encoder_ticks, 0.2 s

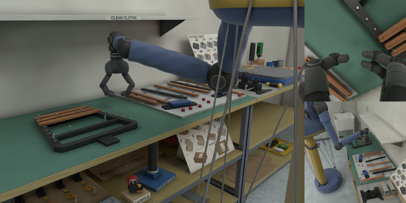R joints 6 10 7 101 28 -109 -57, 655 -430 842, 1 1 -100, 93 37 1, 30, tips 0 -27 158, 15 25 160, -15 26 160. Torso joints 925. Base. Camera 82 763 1199, 30 -91 -28, -95 -32 0
2115,2157,2131,3194,2370,803,1401,30,0,-27,158,15,25,160,-15,26,160,925,0,0,2048

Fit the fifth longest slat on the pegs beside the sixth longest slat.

2097,2151,2187,3210,2324,806,1289,31,0,-27,158,15,25,160,-15,26,160,925,0,0,2048
